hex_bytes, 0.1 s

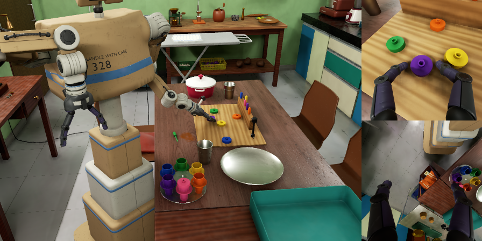R -322 521 883, 0 100 0, 74 0 68, 126, tips 0 -74 146, 0 74 147. L 152 859 1616, 69 62 37, 47 1 -88, 60, tips 0 39 146, 0 -38 146. Base. Camera 882, -1 48 88, 100 2 0

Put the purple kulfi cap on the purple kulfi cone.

8007FB8018008008000008008008008008008007F77FD802800800800995800800800800800800800800800
